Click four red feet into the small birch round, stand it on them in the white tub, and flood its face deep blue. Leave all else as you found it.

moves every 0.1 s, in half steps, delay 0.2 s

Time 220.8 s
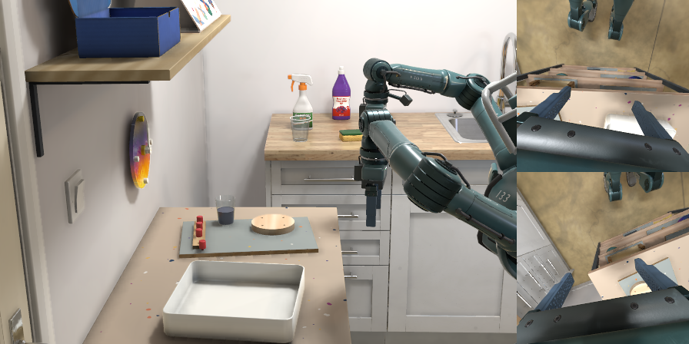C517 R580640755501600500474500403110e650603770 L561652653500600500475500403110e576609581

hold
R500496500 L500496500
R500484500e500484500 L500484500e500484500
R500466500e500466500 L500466500e500466500
R500452500e500454500 L500452500e500454500
R500446500e498452497 L500446500e501452502
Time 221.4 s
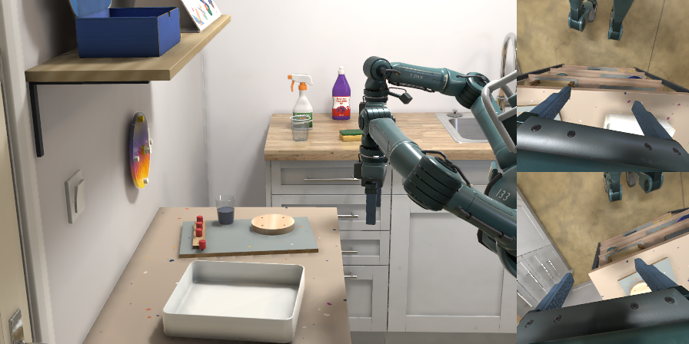C517 R579638755501600500474500403110e650602770 L561649653500600500475500403110e576608581

R500450500e499454498 L500450500e501454502
R500454500e500456500 L500454500e500456500
R500458500e500456500 L500456500e500456500
R500458500e500456500 L500458500e500456500
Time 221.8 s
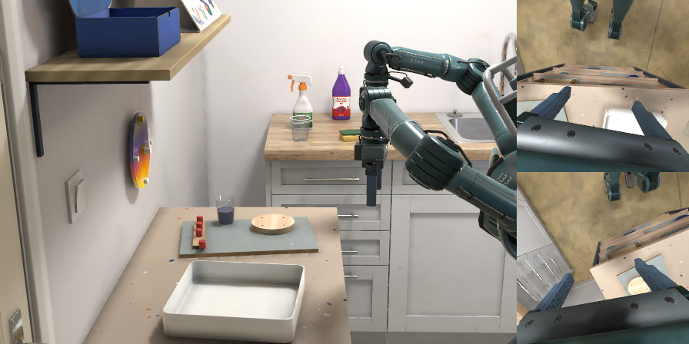C517 R580627755501600500474500403110e650592769 L562639653500600500475500403110e576598581

R500458500e500456500 L500458500e500456500
R500460500e501458502 L500460500e500458500
R500470500e502462503 L500470500e499462498
R500486500e502478503 L500486500e499478498
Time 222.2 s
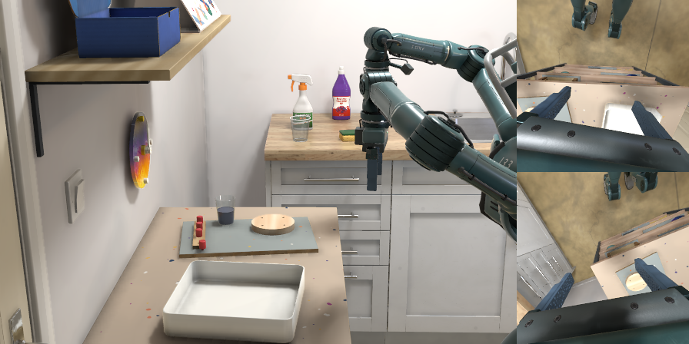C517 R580618755501600500474500403110e650583769 L562630653500600500475500403110e576589581

hold
hold
hold
hold
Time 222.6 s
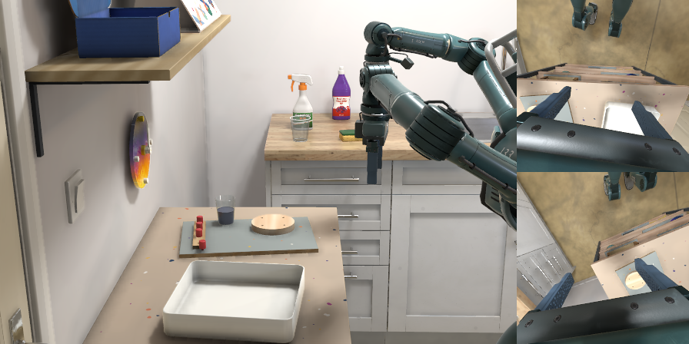C517 R580615755501600500474500403110e650578770 L561627653500600500475500403110e576584581

hold
B501498502
B504494505
B508489509
B511484514
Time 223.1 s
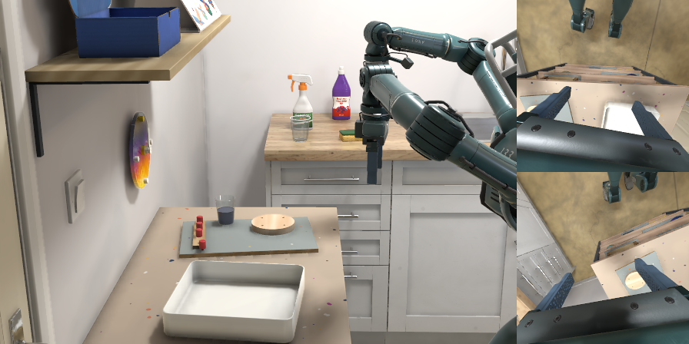C517 R579615755501600500475500403110e650578770 L561627653500600500475500403110e576584581

B514480518
B517476521
B520472524
B523469527
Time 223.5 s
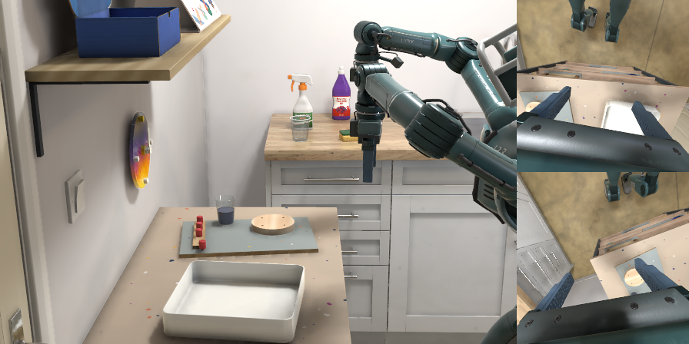C517 R572615760501600500479500402110e643578776 L559627657500600500479500402110e577584584

B525467530
B526465532
B527463533
B528462534
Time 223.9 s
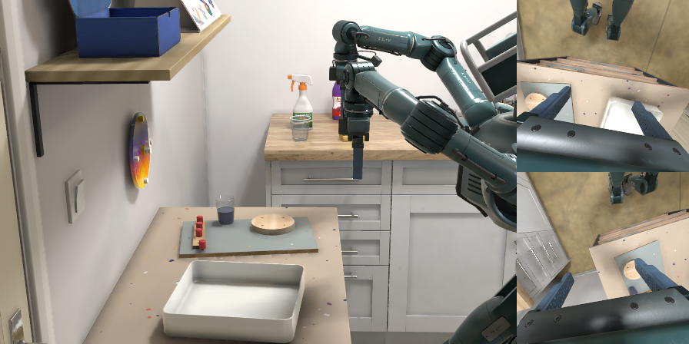C517 R557615767501600500487500401110e628578788 L552627663500600500487500401110e576584592

B529461535
B528461535
B528462534
B526464532
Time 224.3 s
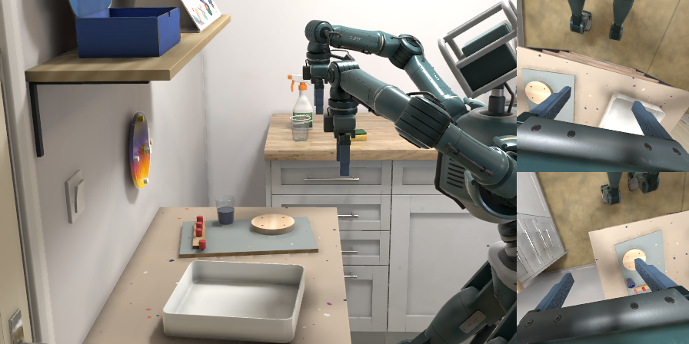C517 R539615774501600500496500400110e608578802 L544627670500600500497500400110e575584601

B525465530
B523468529
B522471526
B519474523
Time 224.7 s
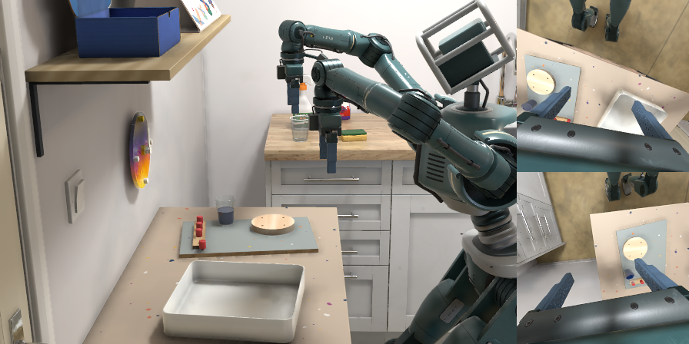C517 R522615779501600500506500400110e587578813 L536627676500600500506500400110e573584610

B516478519
B512483516
B509487512
B506491507
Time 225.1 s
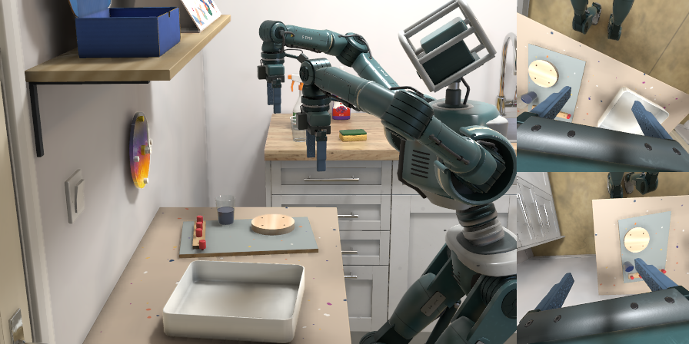C517 R509615781501600500512500401110e571578820 L530627680500600500513500401110e571584617

B503496503
hold
hold
hold
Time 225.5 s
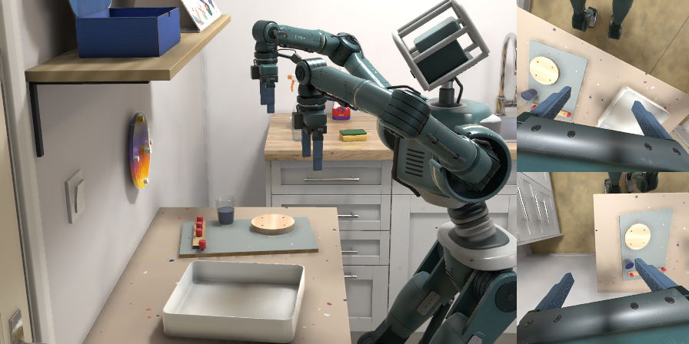C517 R505615782501600500514500401110e565578822 L528627681500600500515500401110e570584619

hold
E501501
E517506
E545517
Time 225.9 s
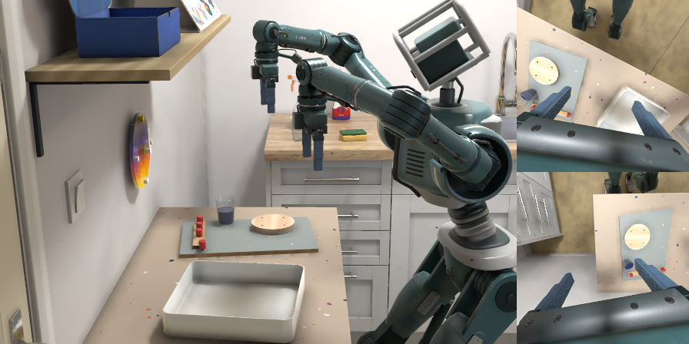C517 R506615782501600500514500401110e565578822 L529627681500600500515500401110e571584619

E577529
E595537
E591535
E565525
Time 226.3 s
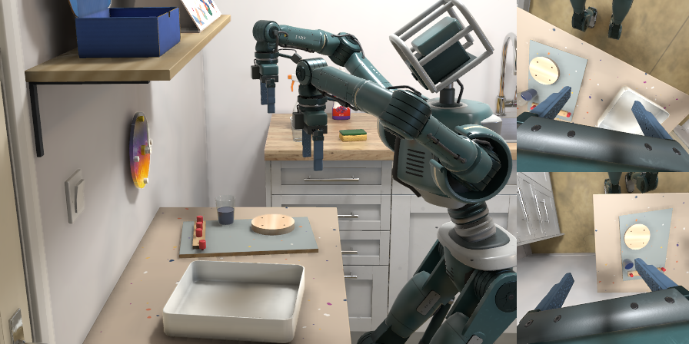C517 R506615782501600500514500401110e565578822 L529627681500600500515500401110e571584619

hold
hold
hold
hold
